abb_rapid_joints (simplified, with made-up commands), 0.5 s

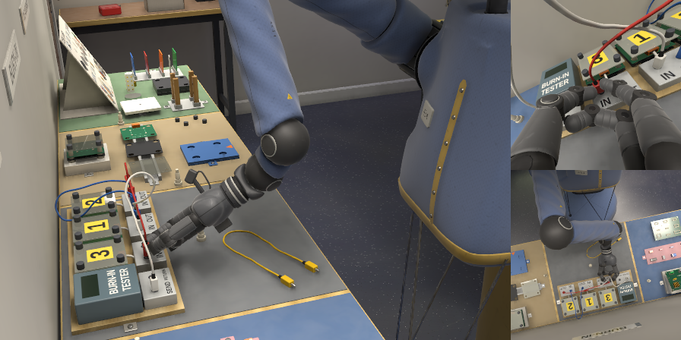R joints 124 -4 -134 126 -70 -45 -23, 750 43 59, 86 2 -51, -20 -90 -38, 0, tips 0 -9 172, 15 15 178, -15 -25 119. Torso joints 568. Base. Camera 721 1133 720, -15 -89 -42, -98 18 -4
MoveAbsJ [124.4,-4.4,-133.7,126.4,-69.7,-44.9,-22.5], v10, fine, tool0;
g_MoveTo 0.0;
Set_thumb [0.0,-9.4,171.7];
Set_index [15.2,14.8,178.1];
Set_middle [-15.2,-25.1,119.2];
Set_torso [568.0];
Set_base [0.0,0.0,0.0];

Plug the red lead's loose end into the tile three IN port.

MoveAbsJ [124.5,-8.8,-131.8,121.9,-75.4,-32.9,-12.1], v40, fine, tool0;
Set_thumb [0.0,-1.3,168.6];
Set_index [15.2,-3.2,170.8];
Set_middle [-15.2,-25.3,118.7];
Set_torso [567.0];
Set_base [0.0,0.1,0.0];
